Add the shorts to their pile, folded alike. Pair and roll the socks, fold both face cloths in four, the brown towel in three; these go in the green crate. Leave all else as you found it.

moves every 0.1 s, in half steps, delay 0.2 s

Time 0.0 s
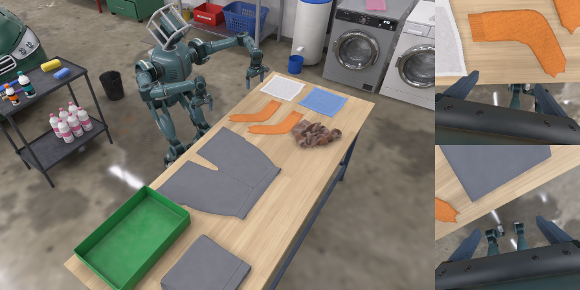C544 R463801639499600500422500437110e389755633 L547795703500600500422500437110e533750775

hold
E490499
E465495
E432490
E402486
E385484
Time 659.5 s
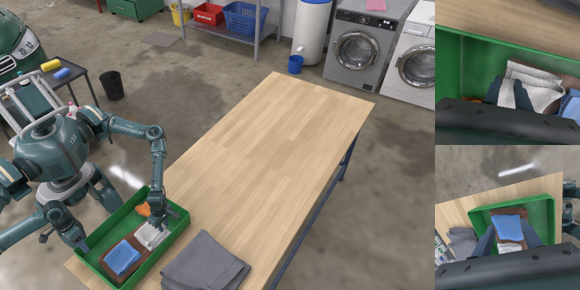C544 R350789417520597484423526558051e275744387 L421824460500600499441499419030e416744530

L505498506e502498506
L504498507e503500503
L501492504
L500488503
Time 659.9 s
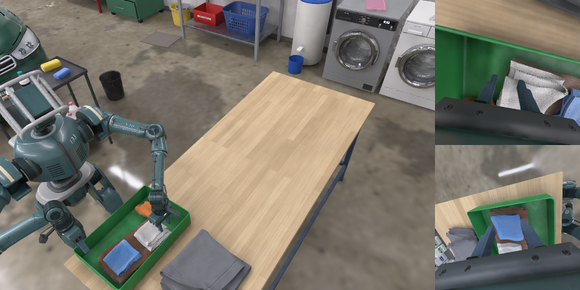C544 R350789417520597484423526558051e275744387 L422824461500600499441499419040e416743531

L498482501
L497476503501500502505
L498472504
L498470504500500500507
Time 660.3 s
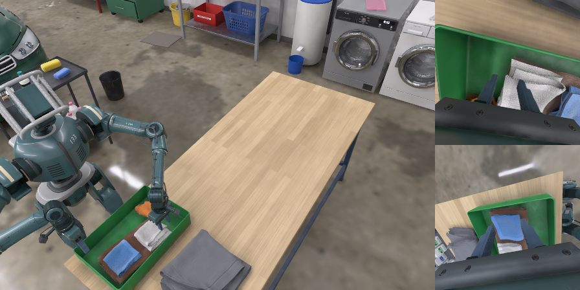C544 R350789417520597484423526558051e275744387 L422820461500600499441499419040e417741532

L495470504
L495470504500500500505
L494470505
L492468506500500500504
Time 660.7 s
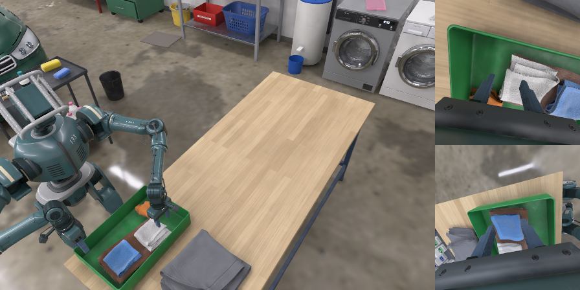C544 R350789417520597484423526558051e275744387 L422814462500600499441499419054e417738534

L494466505
L493468504
L495482504
L498494501
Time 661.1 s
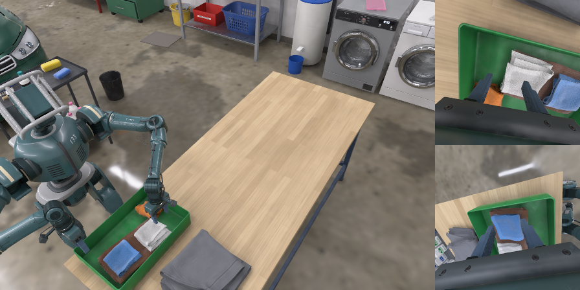C544 R350789417520597484423526558051e275744387 L420807463500600499441499419059e418735537

L500500500
hold
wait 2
L500488506500500500503
L499476511502500499504e501480510
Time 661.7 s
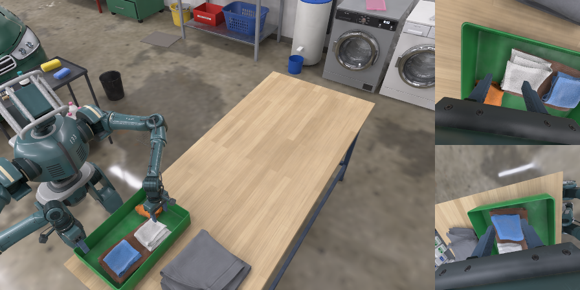C544 R350789417520597484423526558051e275744387 L420805464500600499441499419059e418734537

L499466514e500474513
L497464518500500500503
L498460523
L498460528500500500503
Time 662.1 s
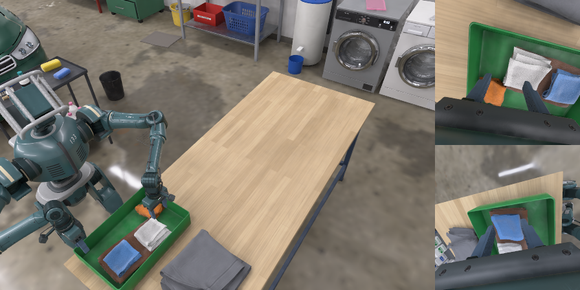C544 R350789417520597484423526558051e275744387 L419800466500600500441500419066e418730539

L496462532
L494464536
L492468540503500500500
L493472545503500500504
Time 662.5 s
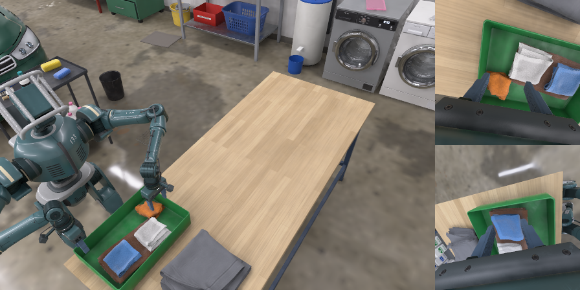C544 R350789417520597484423526558051e275744387 L418791472500600499441500419069e418726546

L492474549
L490476553
L489480559500500500500e494484558
L488482560500500500504e492488562
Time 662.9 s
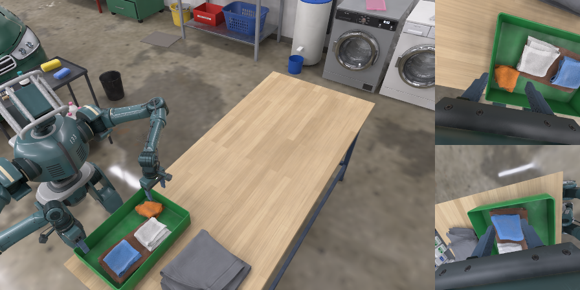C544 R350789417520597484423526558051e275744387 L417785482500600500441500419073e419723555

L486484558
L486486558
L487490556
L487494553
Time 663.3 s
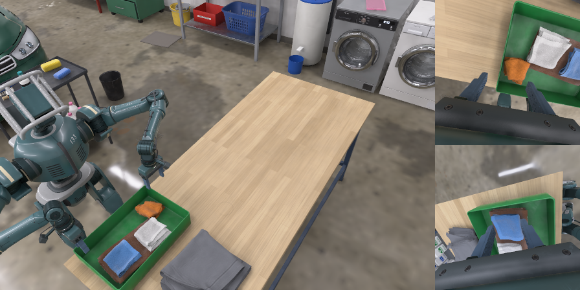C544 R350789417520597484423526558051e275744387 L414781495500600500441500419077e417722569

L490496547
L494498539500500500503
L495500522
hold
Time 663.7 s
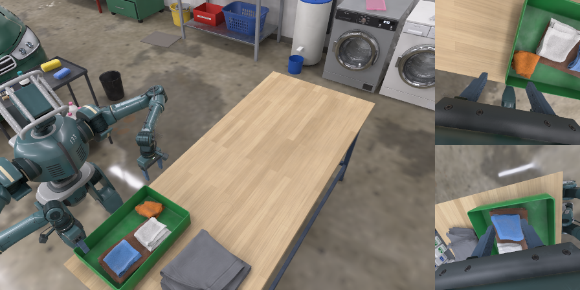C544 R350789417520597484423526558051e275744387 L411780506500600500442500419077e414723580

hold
hold
hold
hold
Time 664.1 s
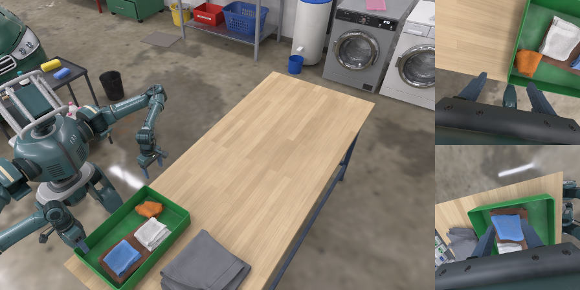C544 R350789416520597484423526558051e275744387 L411780508500600500441500419080e413724583

hold
hold
hold
hold
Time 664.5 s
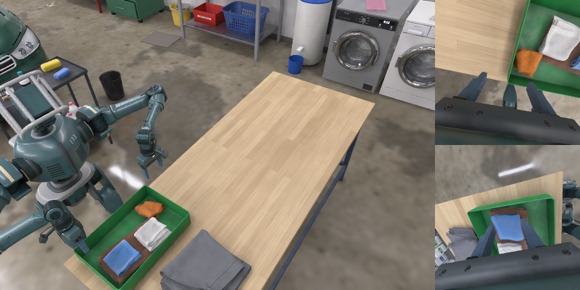C544 R350789417520597484423526558051e275744387 L411780508500600500441500419080e413724583

hold
hold
hold
hold
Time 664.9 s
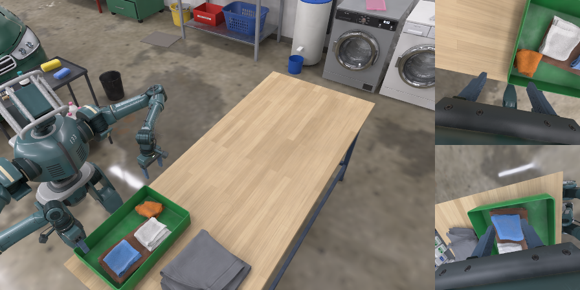C544 R350789417520597484423526558051e275744387 L411780508500600500441500419080e413724583

done
